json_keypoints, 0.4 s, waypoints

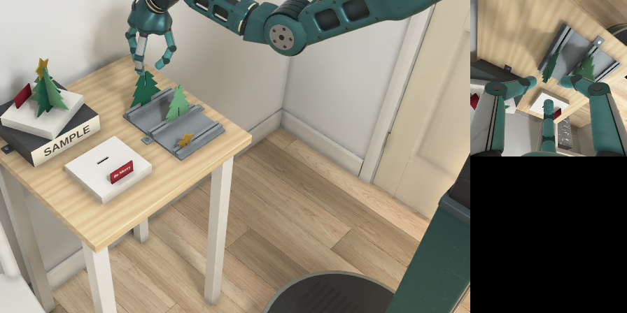R 660 143 149, 0 18 -98, -100 0 0, 45, tips 0 -31 152, 26 15 152, -26 15 153. Base. Camera -209 861 983, 44 -55 -71, -73 -68 7
{"arm": {"points": [660.5, 121.9, 267.6, 692.6, 142.9, 149.3, 627.8, 143.1, 149.5], "thumb": [0.0, -31.0, 152.4], "index": [26.5, 15.3, 152.4], "middle": [-26.4, 15.3, 152.6]}, "base": [0.0, 0.0, 0.000]}

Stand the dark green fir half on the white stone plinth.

{"arm": {"points": [660.3, 121.8, 261.3, 689.6, 142.5, 143.2, 631.4, 142.9, 143.1], "thumb": [0.0, -27.0, 152.3], "index": [23.5, 13.8, 152.4], "middle": [-22.4, 12.8, 152.6]}}
